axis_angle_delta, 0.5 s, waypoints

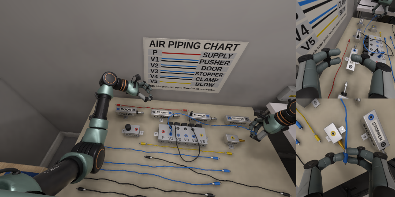R 467 -465 94, 10 17 -98, 88 -48 0, 4, tips 0 -11 127, 12 10 129, -12 10 129. L 609 35 172, 23 -83 -50, -97 -26 0, 22, tips 0 20 129, 12 -19 131, -12 -19 131. Base. Camera 131 6 675, 66 7 -75, 10 -100 0

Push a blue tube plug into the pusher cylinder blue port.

right position: 5.7 8.4 8.1; rotation: 0.88 -0.48 -0.01 32.3; gripper: 0.0; thumb: 0.0 1.5 -0.9; index: 0.0 -1.4 -0.7; middle: 0.0 -1.4 -0.6
left position: 0.1 0.0 0.0; gripper: 2.2; thumb: 0.0 0.0 0.0; index: 0.0 0.0 0.0; middle: 0.0 0.0 0.0
base: 0.0 0.0 0.0
